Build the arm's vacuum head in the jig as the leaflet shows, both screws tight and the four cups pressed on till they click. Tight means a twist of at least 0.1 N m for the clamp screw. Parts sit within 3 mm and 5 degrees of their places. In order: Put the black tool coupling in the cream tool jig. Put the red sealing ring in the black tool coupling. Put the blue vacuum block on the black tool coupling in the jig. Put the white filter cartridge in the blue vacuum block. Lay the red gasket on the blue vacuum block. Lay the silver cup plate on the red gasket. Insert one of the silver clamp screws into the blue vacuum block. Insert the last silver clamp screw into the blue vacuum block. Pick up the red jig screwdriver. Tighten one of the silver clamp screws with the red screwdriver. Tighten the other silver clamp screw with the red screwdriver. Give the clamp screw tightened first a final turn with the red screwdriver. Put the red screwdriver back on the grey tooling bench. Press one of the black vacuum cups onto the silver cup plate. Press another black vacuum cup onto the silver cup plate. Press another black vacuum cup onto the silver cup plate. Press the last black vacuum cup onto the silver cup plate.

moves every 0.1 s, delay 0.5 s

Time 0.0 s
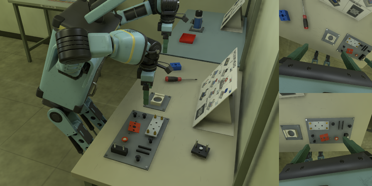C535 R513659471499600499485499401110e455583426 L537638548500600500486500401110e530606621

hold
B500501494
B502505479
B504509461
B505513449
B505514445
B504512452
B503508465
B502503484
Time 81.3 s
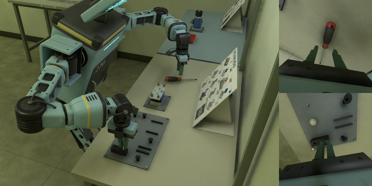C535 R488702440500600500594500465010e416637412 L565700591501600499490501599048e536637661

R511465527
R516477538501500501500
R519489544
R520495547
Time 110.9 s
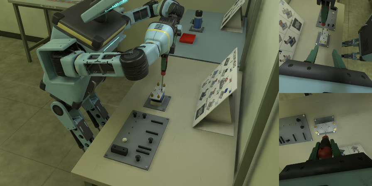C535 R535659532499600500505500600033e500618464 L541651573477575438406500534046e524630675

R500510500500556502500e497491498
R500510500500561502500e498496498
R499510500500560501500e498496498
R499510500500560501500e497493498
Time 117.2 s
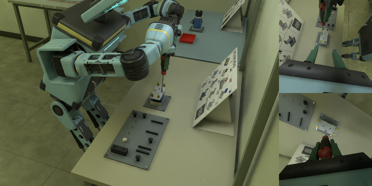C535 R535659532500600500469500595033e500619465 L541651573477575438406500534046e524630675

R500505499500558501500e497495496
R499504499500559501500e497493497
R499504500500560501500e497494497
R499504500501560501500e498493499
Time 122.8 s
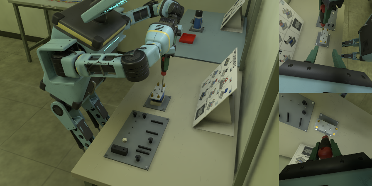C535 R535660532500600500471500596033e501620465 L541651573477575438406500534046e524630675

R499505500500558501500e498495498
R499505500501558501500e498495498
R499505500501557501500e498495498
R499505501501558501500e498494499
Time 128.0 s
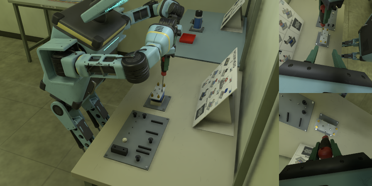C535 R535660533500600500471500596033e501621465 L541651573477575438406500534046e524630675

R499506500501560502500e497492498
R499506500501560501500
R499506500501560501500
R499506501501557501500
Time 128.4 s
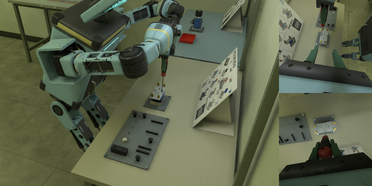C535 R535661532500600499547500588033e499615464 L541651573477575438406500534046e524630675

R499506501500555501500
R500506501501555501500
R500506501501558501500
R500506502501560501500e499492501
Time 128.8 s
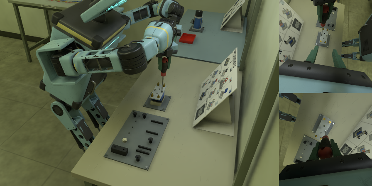C535 R534661532500600499598500519033e498611463 L541651573477575438406500534046e524630675

R500506502501560501500e497489503
R501506502501561501500e497489503
R501506502501561501500e496489502
R501506502501561501500e497489504
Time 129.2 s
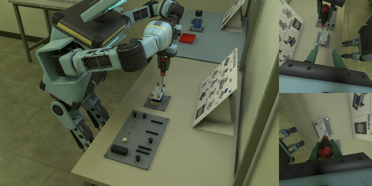C535 R534661532500600499580500440033e497608464 L541651573477575438406500534046e524630675

R501506502501560501500e497488505
R502506502501560501500e497488506
R502506502500561501500e497489506
R502506502500561501500e496487507
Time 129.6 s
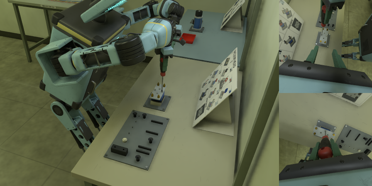C535 R534661532499600499503499400033e496603465 L541651573477575438406500534046e524631675

R502506501501560500500e495486507
R501506501501543500500e496491504
R501506501501519500500
hold
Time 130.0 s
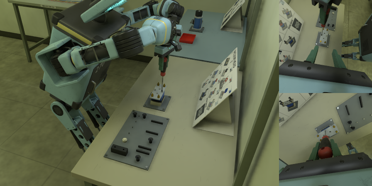C535 R534661533499600499424499435033e494597468 L541651573477575438406500534046e524630675

hold
R500505500501478499500
R499505500501455499500e505514492
R500505499501446499500e506516492
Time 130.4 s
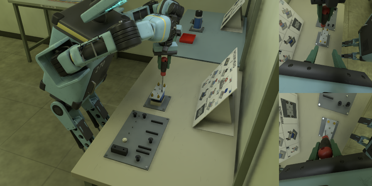C535 R534661533500600499401500489033e492592470 L541651573477575438406500534046e524630675

R500505499501444499500e506516493
R500505499500443499500e505516493
R500505499500443498500e505518492
R500505499501442498500e505517493
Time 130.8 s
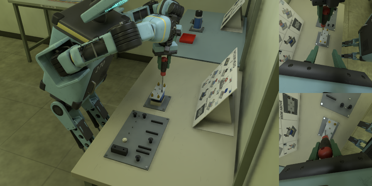C535 R534661533500600499409499458033e493594469 L541651573477575438406500534046e524630675

R501505498501442499500e504516493
R502505499501443499500e504516494
R502505499501444499500e504514496
R502505499501444498500e503512496
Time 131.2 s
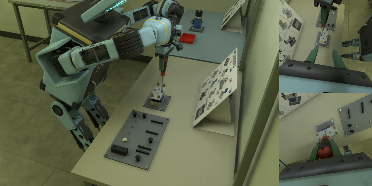C535 R534661533500600499471499404033e495601466 L541651573477575438406500534046e524630675

R502505499501444498500e502514495
R502505499501444499500e503515496
R502505500501443499500e503515496
R502505500501444499500e503513498
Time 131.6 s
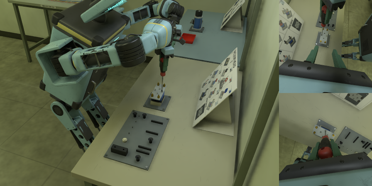C535 R534661532499600499553500415033e497606465 L541651573477575438406500534046e524630675

R502504500501447499500e502512497
R501498500501469499500
R500493501501488500500
R497490502501477500500
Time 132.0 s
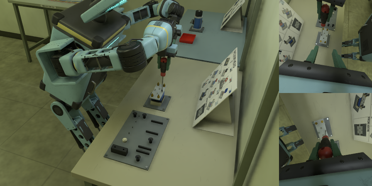C535 R534661532500600499599500484033e498611464 L541651573478575438406501534046e524630675

R494492503500457499500
R490496505500448498500e501504500
R487498506500449499500e501503500
R486500506500449499500e502506501
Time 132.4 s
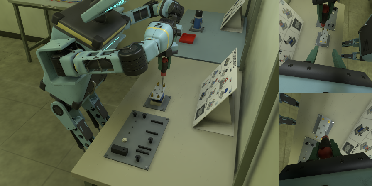C535 R535660532500600500594501533033e499613464 L541651573477575438406500534046e524630675

R487501506500449499500e502508500
R490501505500450499500e502507501
R493504504500453500500e503509502
R497502502500471500500
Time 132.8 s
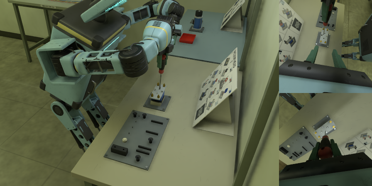C535 R530657534500600500550500587033e499614464 L541651573477575438406500534046e524630675

R499500501500490500500
R500500500
hold
R500500500500500500500
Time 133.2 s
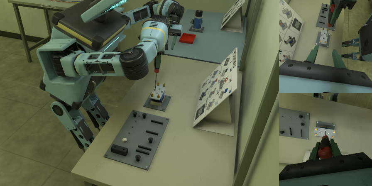C535 R526658536500600500478500597033e500618464 L541651573477575438406500534046e524630675

hold
R500500500
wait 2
R500501500
R500503500
R500504500
R500504500
R500504500
R500505500500504500500
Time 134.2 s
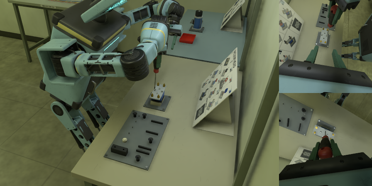C535 R526658536500600499469500595033e500618464 L541651573477575438406500534046e524630675

R500506499500525501500
R500506499500547501500e498496497
R499506499500557502500e497492497
R499506499500559502500e497493497
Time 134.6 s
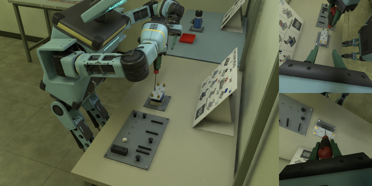C535 R526659536500600499469501595033e500619464 L541651573477575438406500534046e524630675

R499506500500560501500e497495496
R499505500501560501500e497492498
R499505500501560502500e497491499
R499505501501560502500e497493498
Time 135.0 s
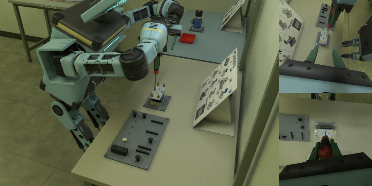C535 R526660535500600499527501596033e499616463 L541651573477575438406500534046e524630675

R499505501501560501500e497492499
R499505501501560501500e497490500
R499505502501560501500e496490500
R499505502501561501500e496488501
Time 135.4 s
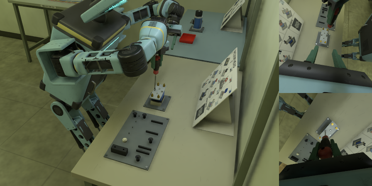C535 R525660535500600499592500540033e498612463 L541651573477575438406500534046e524630675

R500505502501560501500e496489501
R500505503501560501500e496488502
R500505503501560501500e496487504
R501505503501560501500e495486504
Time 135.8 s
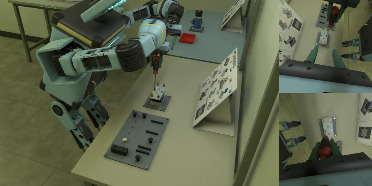C535 R525660535500600499588500453033e496607463 L541651573477575438406500534046e524630675

R501505502501560501500e495487504
R501505502501560501500e495486506
R501505502501560501500e494485506
R502505502501560501500e494485507
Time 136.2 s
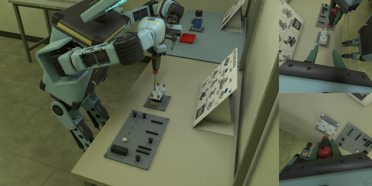C535 R524660535500600499518499402033e494600465 L541651573477575438406500534046e524630675

R502505502501560501500e494485508
R502505502501556501500e494485509
R501505501501535500500
hold
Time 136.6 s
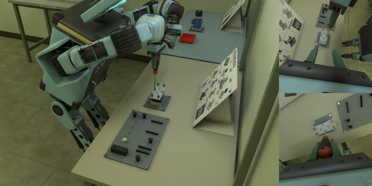C535 R525660536500600499434499425033e492593467 L541651573477575438406500534046e524630675

R500505501501503500500
R501505501501501500500
hold
R500504501501499500500
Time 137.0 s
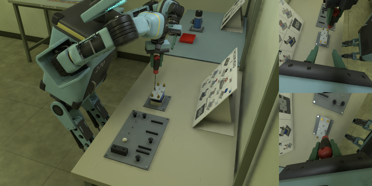C535 R525660536500600499401499489033e489587471 L541651573477575438406500534046e524630675

R500500501501495500500
R500495500501488500500
R500494500501470499500
R499497500501452499500e506514491
R498500499500444499500
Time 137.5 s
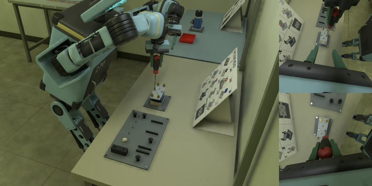C535 R525660536500600499400499491033e489587471 L541651573477575438406500534046e524630675

R499500499500442499500
R500500499500442499500e507517494
R500500499500442499500
R500500498500442498500e505515494
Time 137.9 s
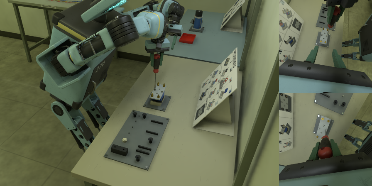C535 R525659536500600500409500459033e490591468 L541651573477575438406500534046e524630675

R500500498500442498500
R500500498500442499500e505514497
R500501499500442499500
R501500500500442499500
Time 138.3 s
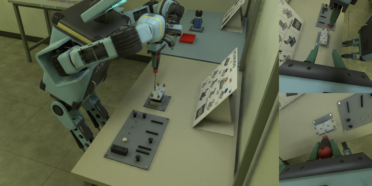C535 R525658536499600500473500404033e494598465 L541651573477575438406500534046e524630675

R501501499500441499500e505513499
R501500499500441499500
R501500499500441498500
R501500500500442498500e503511499
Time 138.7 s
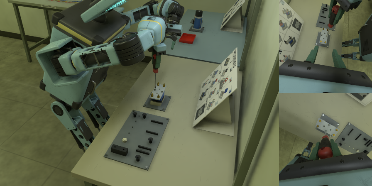C535 R525658535500600500557500418033e496605463 L541651573477575438406500534046e524630675

R501500500500442499500
R501500501500442499500e503509501
R501501501500442499500
R501500501500442498500
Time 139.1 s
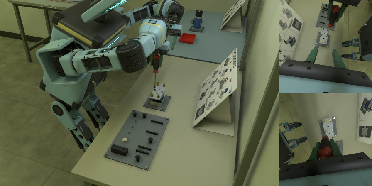C535 R525658535499600500600501493033e498611463 L541651573477575438406500534046e524630675

R501500501500442498500e502509500
R500500501500441499500
R500501501500446499500
R500506501500466499500
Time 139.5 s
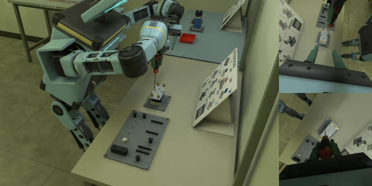C535 R525659535500600500569501573033e499616463 L541651573477575438406500534046e524630675

R500509500500492500500e499499498
R500507500500523501500e495482497
R500506499500547501500e495483497
R499506499500558502500e496489497
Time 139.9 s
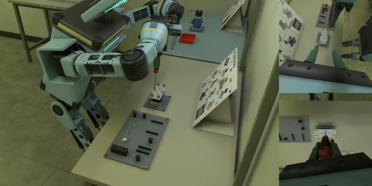C535 R526659536500600500489500599033e501620464 L541651573477575438406500534046e524630675

R499505499501560502500e497493497
R499505500501560502500e497492498
R499505500501560502500e497490500
R499505501501558502500e497492499
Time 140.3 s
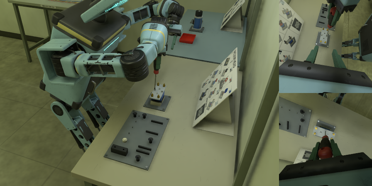C535 R526660536500600499494501600033e499615464 L541651573477575438406500535046e524630675

R499505501501555501500e499497500
R499505501501555501500
R499505501501558501500
R499505502501560501500e497491501
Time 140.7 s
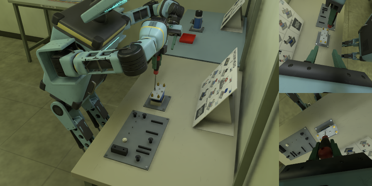C535 R525660535500600499573500568033e498610463 L541651573477575438406500534046e524630675

R499505502501561501500e496489501
R500505502501561501500e496487503
R500505503501560501500e496487504
R500505503501560501500e495486503
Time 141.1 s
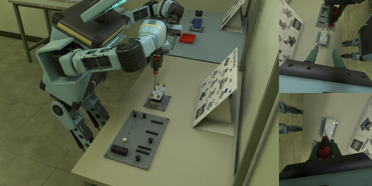C535 R525660535500600499600500492033e497608463 L541651573477575438406500534046e524630675

R500505503501560501500e495487503
R501505502501561501500e494485504
R501505502501561501500e494485505
R501505502501561501500e494485506
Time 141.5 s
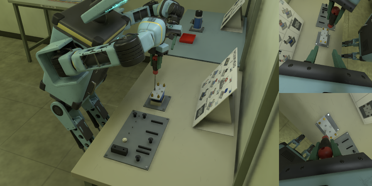C535 R524660535500600499555499416033e495601465 L541651573477575438406500534046e524630675

R501505502501561500500e493484508
R502505502501561501500e493484509
R502505502501560501500e493484510
R502505501501542500500e495489507
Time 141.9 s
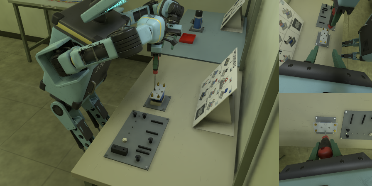C535 R524660536499600499470499405033e492594467 L541651573477575438406500534046e524630675

R501505501501519500500e498496503
hold
hold
R500500500501496500500
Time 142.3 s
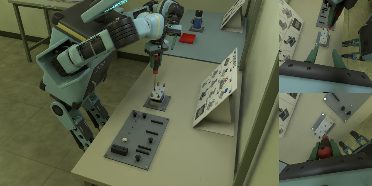C535 R525660536499600499406499465033e489586471 L541651573477575438406500534046e524630675

R500496500501488500500
R500495500501470499500
R499497500501452499500e507514492
R499499499500444499500
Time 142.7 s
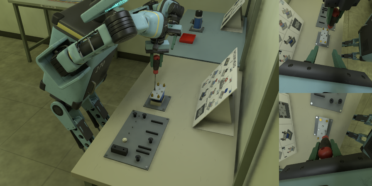C535 R525660536500600499400500491033e488585472 L541651573477575438406500534046e524630675

R500499499500443499500
R499500499500442499500e507517492
R499500499500442499500
R500500498500441499500e506516494
